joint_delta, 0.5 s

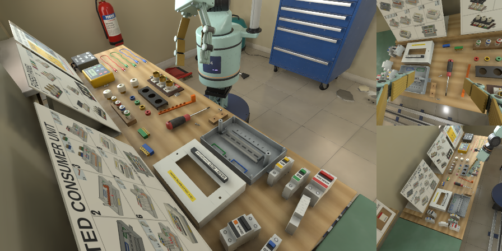R joints -13 15 134 23 -1 -159, 687 151 219, 52 11 -85, -41 -84 -36, 142. Torso joints 41. Base. Camera 1275 465 534, -63 -39 -67, -44 89 -10

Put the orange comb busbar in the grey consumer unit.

R551541402427758591485
